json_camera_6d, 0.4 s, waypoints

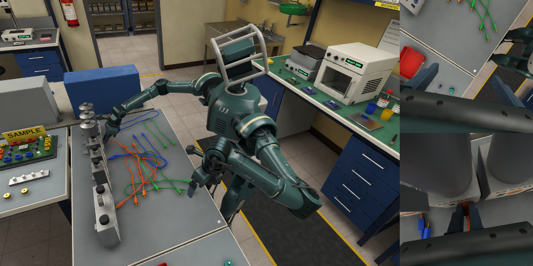R -554 45 1347, -52 78 35, -41 -59 70, 12. L 11 181 813, -21 63 75, 71 -43 56, 110. Base. Camera 940, 3 -78 -62
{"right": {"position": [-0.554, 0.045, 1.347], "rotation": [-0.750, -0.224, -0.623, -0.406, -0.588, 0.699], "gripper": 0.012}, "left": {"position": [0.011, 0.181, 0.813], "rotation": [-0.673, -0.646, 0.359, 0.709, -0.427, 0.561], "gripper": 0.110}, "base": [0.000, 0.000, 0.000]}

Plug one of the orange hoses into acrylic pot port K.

{"right": {"position": [-0.554, 0.044, 1.346], "rotation": [-0.745, -0.226, -0.628, -0.414, -0.582, 0.700], "gripper": 0.027}, "left": {"position": [0.011, 0.181, 0.813], "rotation": [-0.673, -0.646, 0.359, 0.709, -0.427, 0.561], "gripper": 0.110}, "base": [0.000, 0.000, 0.000]}
